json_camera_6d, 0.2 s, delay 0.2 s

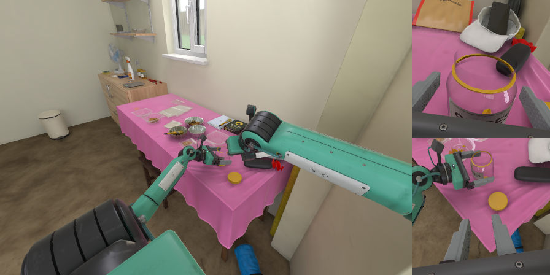R 109 51 586, -9 31 94, 99 -8 12, 29. L 92 95 901, 88 7 48, 39 49 -78, 110. Camera 618, 0 -85 -53
{"right": {"position": [0.109, 0.051, 0.586], "rotation": [-0.116, -0.946, 0.304, 0.989, -0.082, 0.124], "gripper": 0.029}, "left": {"position": [0.092, 0.095, 0.901], "rotation": [0.285, -0.869, -0.404, 0.387, 0.490, -0.781], "gripper": 0.110}}

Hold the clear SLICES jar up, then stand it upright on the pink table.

{"right": {"position": [0.109, 0.051, 0.586], "rotation": [-0.116, -0.946, 0.302, 0.989, -0.082, 0.124], "gripper": 0.029}, "left": {"position": [0.067, 0.061, 0.867], "rotation": [0.430, -0.845, -0.317, 0.387, 0.490, -0.781], "gripper": 0.110}}
